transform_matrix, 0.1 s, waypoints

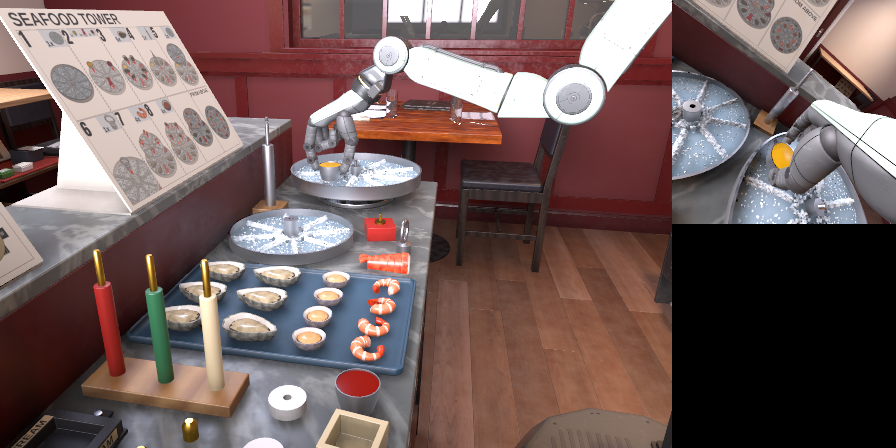R 728 -59 107, 2 0 -100, 100 -6 2, 27, tips 19 25 149, 19 88 150, 8 54 75, -14 52 67. Base. Camera 447 1031 404, 22 -91 -36, -97 -24 0
matrix: 0.063 0.998 0.021 0.728 0.998 -0.063 -0.001 -0.059 0.000 0.021 -1.000 0.107; gripper: 0.027; thumb: 0.019 0.025 0.149; index: 0.019 0.088 0.150; middle: 0.008 0.054 0.075; ring: -0.014 0.052 0.067
base: 0.000 0.000 0.000

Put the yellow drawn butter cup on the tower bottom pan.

matrix: 0.063 0.998 0.022 0.729 0.998 -0.063 -0.001 -0.059 0.000 0.022 -1.000 0.102; gripper: 0.011; thumb: 0.021 0.033 0.148; index: 0.020 0.080 0.149
